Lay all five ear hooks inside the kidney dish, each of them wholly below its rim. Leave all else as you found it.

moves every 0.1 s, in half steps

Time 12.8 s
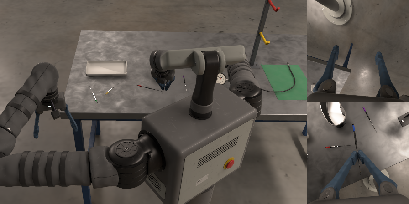C540 R521755586512589544597499474001e596703570 L417731477500600500404500472124e396689400

R491476623503494501500
R490484626503494501500
R490490626
R490492626503496501500
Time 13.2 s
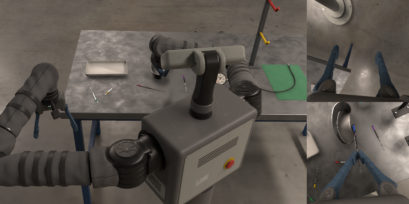C540 R520751606511589544597499477001e595706569 L417731477500600500404500472124e396689400

R490492626504494503500
R491494623
R492496618504494500500
R492496600
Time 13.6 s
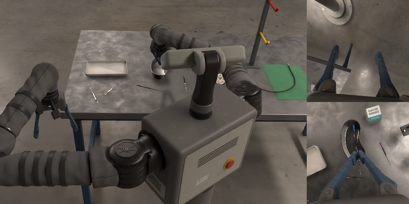C540 R519750631510589544598499480001e588707570 L417731477500600500404500472124e396689400

R491496576504496500500
R494498546
R496498522
hold
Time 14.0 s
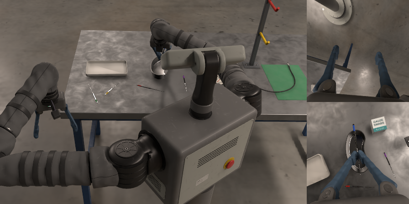C540 R518750641509588546598500481001e583707570 L417731477500600500404500472124e396689400

hold
hold
hold
R498526496496496502500
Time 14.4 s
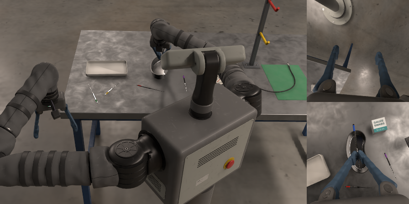C540 R518750642509588546598500482001e583707570 L417731477500600500404500472124e396689400

R499554494492494502500
R501584493487494502500
R501594493486496503500
R499584494487498502500
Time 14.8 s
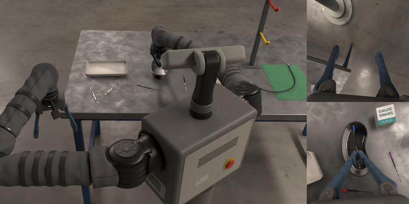C540 R518764640506592539599500485001e583711569 L417731477500600500404500472124e396689400

R499564498492500502510
R500536500496500502507
R500516500
hold
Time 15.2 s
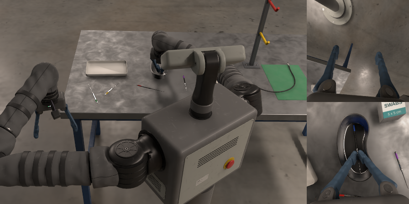C540 R518770640506593537599500485010e582715568 L417731477500600500404500472124e396689400

hold
hold
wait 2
R500476500
R504452498497500499521
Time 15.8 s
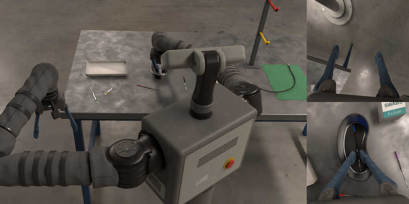C540 R518770640506593537599500485013e582714568 L417731477500600500404500472124e396689400

R522428491488496499500
R548430480478490500500
R582460468469484500500
R606498458462480499500
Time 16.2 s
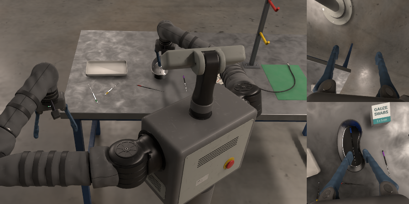C540 R525758637504596528599499490034e588709569 L417731477500600500404500472124e396689400

R615524453460478500500
R612530455462480501500
R590524461470484502500
R569518472477488503500
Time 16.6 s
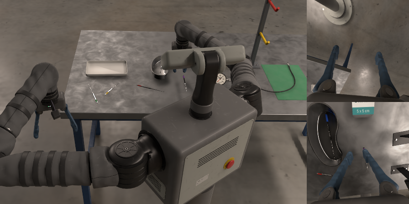C540 R542762630501600509600498502034e603709567 L417731477500600500404500472124e396689400

R538512483486492503500
R519506493
hold
R502500499497500499500
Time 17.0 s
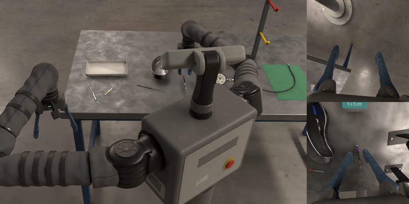C540 R549764627500600501600500506034e606709566 L417731477500600500404500472124e396689400

hold
R500500500
hold
R501502497500500500486
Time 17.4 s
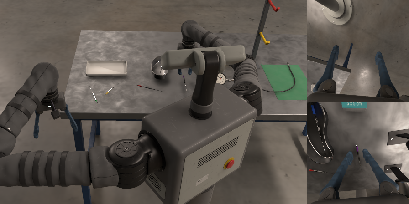C540 R549764627500600500600500506034e606709567 L417731477500600500404500472124e396689400

R500512482
R500526469500500500474
R501536466
R500540478
